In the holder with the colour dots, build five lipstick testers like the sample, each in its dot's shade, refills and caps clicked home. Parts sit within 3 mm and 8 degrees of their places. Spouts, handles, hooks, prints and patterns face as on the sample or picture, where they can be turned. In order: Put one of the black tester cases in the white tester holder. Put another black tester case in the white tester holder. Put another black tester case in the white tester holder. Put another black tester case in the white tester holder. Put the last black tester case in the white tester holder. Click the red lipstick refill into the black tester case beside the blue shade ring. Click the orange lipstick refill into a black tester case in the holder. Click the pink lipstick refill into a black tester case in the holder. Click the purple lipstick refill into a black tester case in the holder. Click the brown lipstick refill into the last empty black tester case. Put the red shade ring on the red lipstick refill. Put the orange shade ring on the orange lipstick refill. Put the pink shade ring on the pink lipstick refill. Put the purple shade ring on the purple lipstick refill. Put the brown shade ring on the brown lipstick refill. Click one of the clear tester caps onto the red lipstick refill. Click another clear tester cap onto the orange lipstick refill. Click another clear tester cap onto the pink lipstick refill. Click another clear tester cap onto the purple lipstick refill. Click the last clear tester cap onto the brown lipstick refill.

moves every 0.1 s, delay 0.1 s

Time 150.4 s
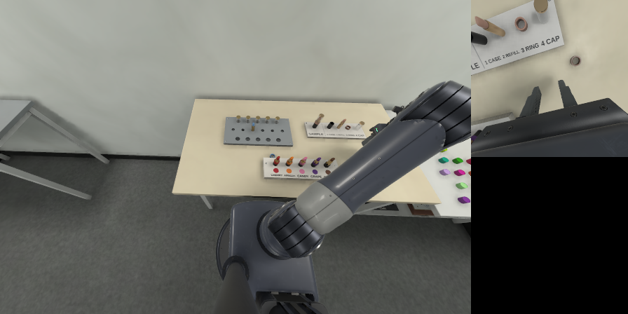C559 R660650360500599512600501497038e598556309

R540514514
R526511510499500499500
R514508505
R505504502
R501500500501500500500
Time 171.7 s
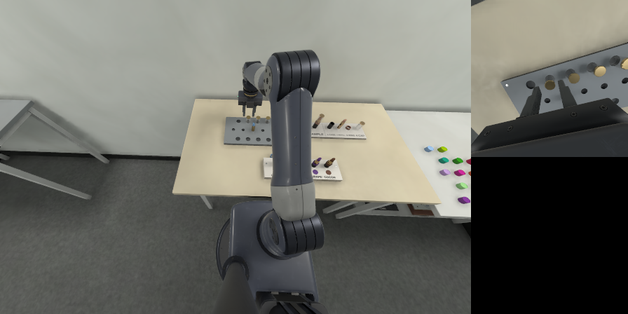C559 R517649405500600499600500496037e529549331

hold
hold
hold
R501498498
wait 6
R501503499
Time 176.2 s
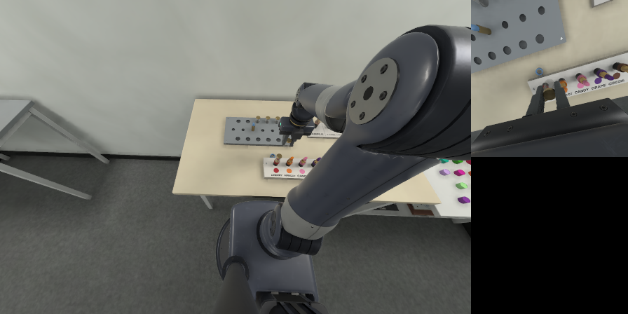C559 R555631346499600500600501496022e542521282

R515506478
R508508489
R503506496
hold
hold
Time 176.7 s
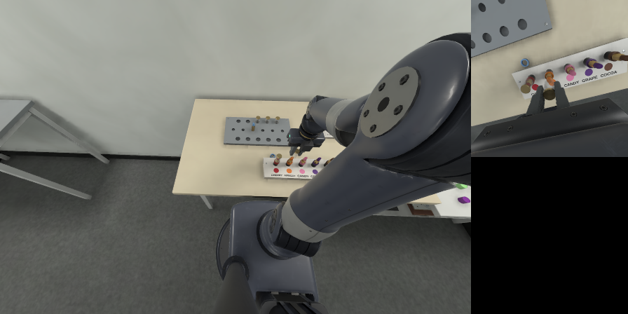C559 R561634337500600500600500496022e543520276

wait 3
R500501501
hold
R500500501
hold
hold
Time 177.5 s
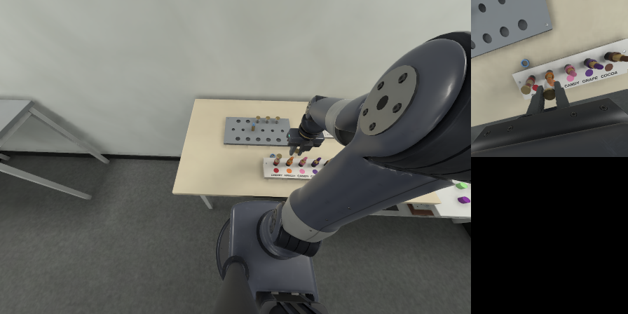C559 R561635338500600500600500496022e543520277

R500504499
R500509499
R501513500
R501515500
R500516499
R500515499
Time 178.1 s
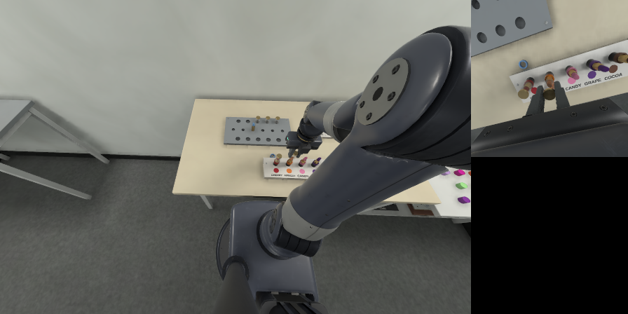C559 R561641338500600500600500496022e544521282

R500515500500499500500
R500514500
R500512500
R501513500
hold
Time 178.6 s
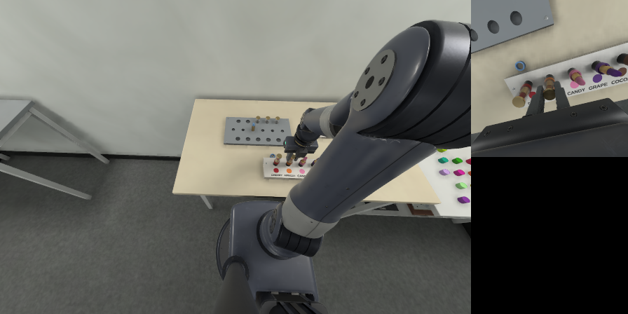C559 R561646338500600500600500497022e546522287

hold
R500504500
R500497500
R500495499
hold
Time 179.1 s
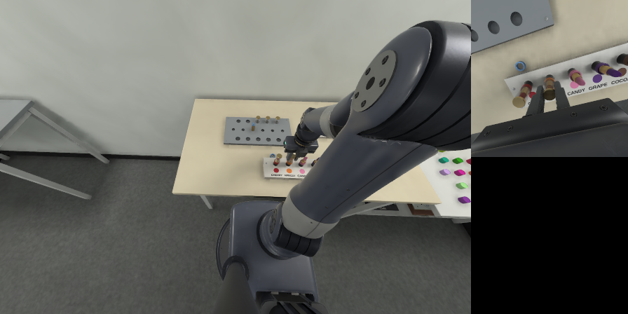C559 R561645338500600500600500497022e545522286

R501498500
hold
hold
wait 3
R500502500
R500505500
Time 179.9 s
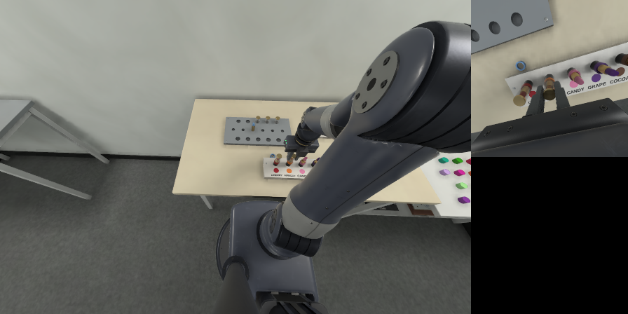C559 R561645338500600500600500497022e545522285

R500504499
R500501499500500500515
hold
hold
hold
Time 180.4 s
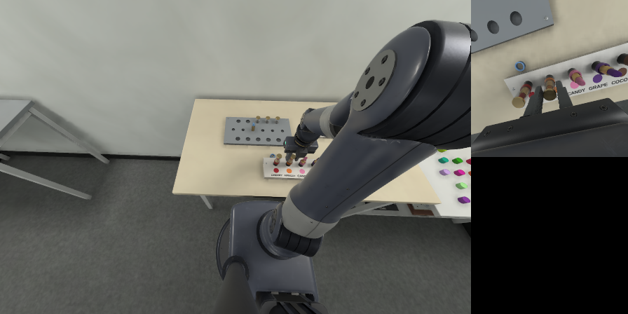C559 R561646338500600500600500497032e546522286

hold
hold
R500493500
R500484500
R500472501
R498464505
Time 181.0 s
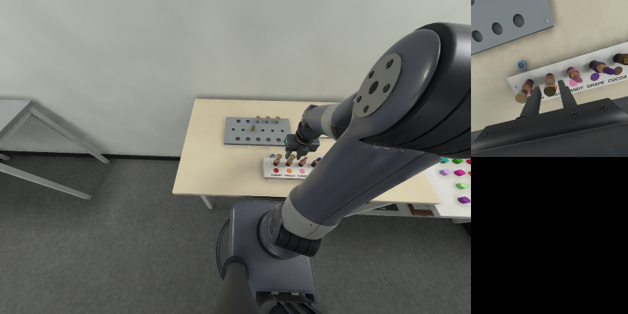C559 R561639338500600500600500497037e544521280

R493469516
R487482529
R482498542
R478510550
R476515554
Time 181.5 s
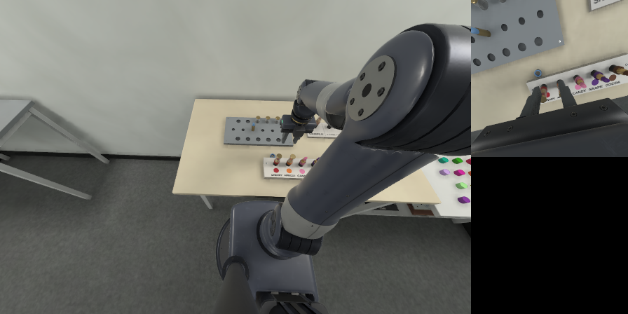C559 R553632356500600499600500497037e543523289

R476516553
R475516554
R475516554
R476515553
R477515553
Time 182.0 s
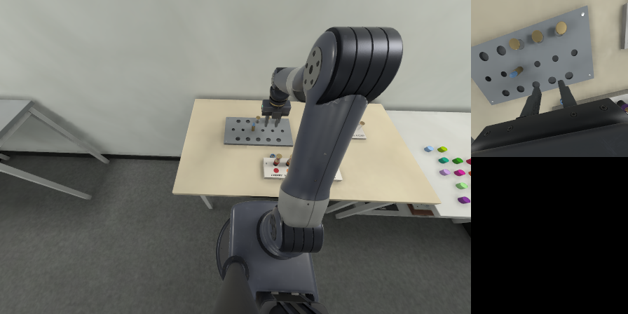C559 R541640382500600499600500497037e540531310

R479515548
R482514541
R488512528
R493509515
R498505506
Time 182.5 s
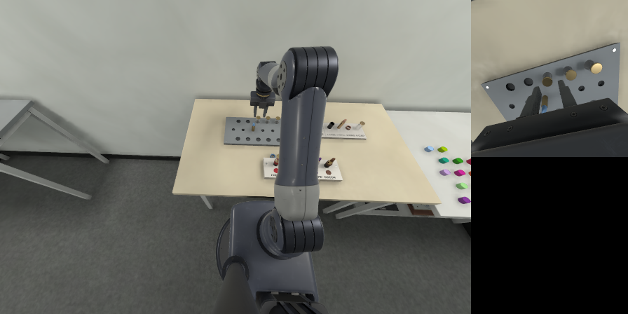C559 R531648404500600499600500497037e535547330

hold
R501499499
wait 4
R501498498
hold
hold
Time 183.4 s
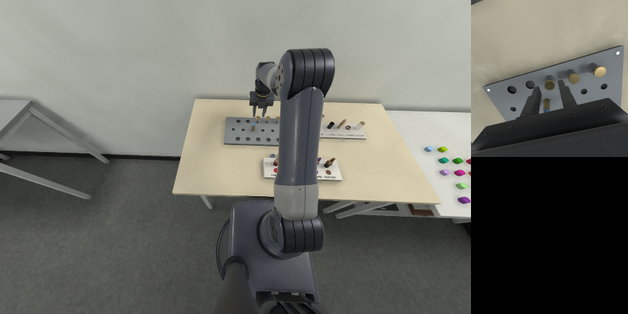C559 R531648404500600499600500497037e535547331

hold
R501504499
R501509499
R500515499
R500519498
R500515499
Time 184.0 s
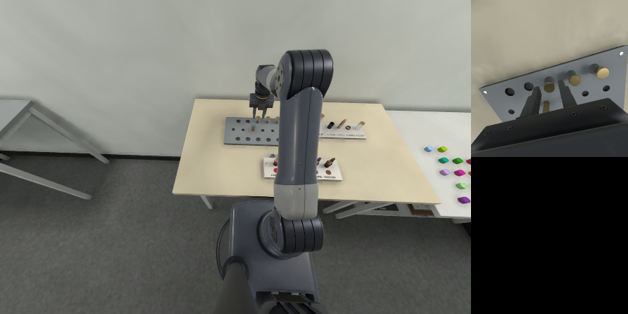C559 R531654404500600499600500497037e535550333

R501509499
R501504499
hold
hold
R500499499500500500463
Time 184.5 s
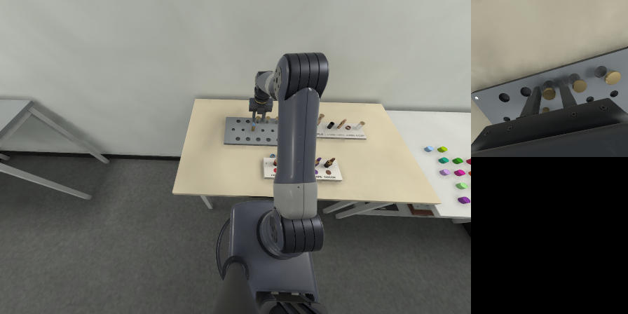C559 R531657404500600499600500497037e535551334

hold
hold
hold
hold
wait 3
R501492499
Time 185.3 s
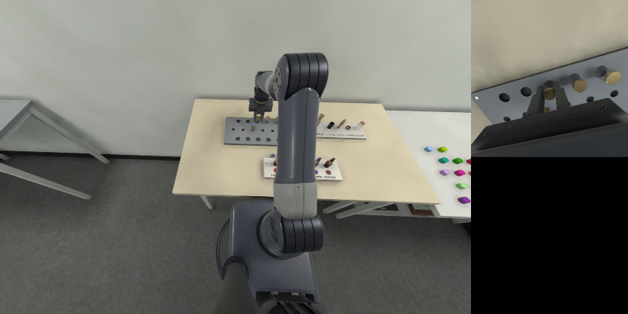C559 R531658404500600499600500497022e535551334

R501483498
R503470495
R507462489
R516466476
R525475462
